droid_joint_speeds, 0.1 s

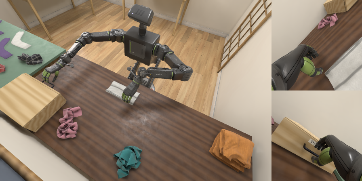R joints 76 63 -82 70 13 -7 74, 701 -464 88, 70 0 -71, 71 0 70, 34, tips 14 23 125, 21 72 125, 4 72 126, -13 72 121, -28 74 109. L joints 106 50 -96 111 69 -65 53, 527 158 114, 9 -2 -100, -96 25 -9, 46, tips 15 -16 124, 21 -77 125, 4 -77 125, -13 -77 121, -27 -80 109. Torso joints 246. Base. Camera 922 400 886, -51 -24 -83, -48 87 5

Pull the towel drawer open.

[-0.12, -0.07, 0.12, -0.10, -0.07, 0.04, 0.00, 0.64, 0.000, 0.000, 0.000, 0.000, 0.000, 0.000, 0.000, 0.000, 0.000, 0.000, 0.000, 0.000, 0.000, 0.000, 0.000, 0.00, 0.00, 0.00, 0.00, 0.00, 0.00, 0.00, 0.52, 0.000, 0.000, 0.000, 0.000, 0.000, 0.000, 0.000, 0.000, 0.000, 0.000, 0.000, 0.000, 0.000, 0.000, 0.000, 0.000, 0.000, 0.000, 0.00]
